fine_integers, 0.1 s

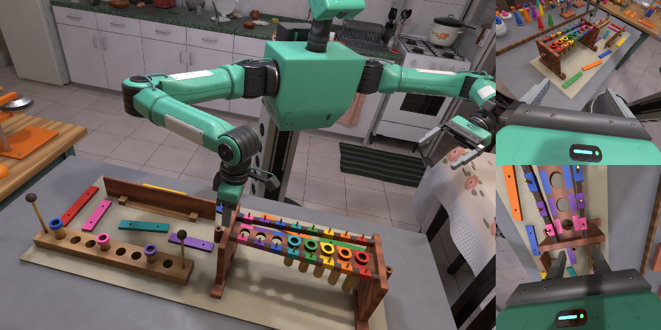R 554 -436 245, -1 -3 -100, 87 -49 0, 50. L 544 187 358, 6 -81 -59, -100 -7 0, 110. Base. Camera 1070 -603 811, -75 29 -60, 29 95 10
55367,-43588,24508,26989,15705,-390,4981,54423,18671,35783,17217,-16004,8783,11000,0,0,0

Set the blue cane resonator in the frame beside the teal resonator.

53238,-48515,24111,26929,15672,-681,4981,54396,18620,35787,17230,-16011,8771,11000,0,8,2
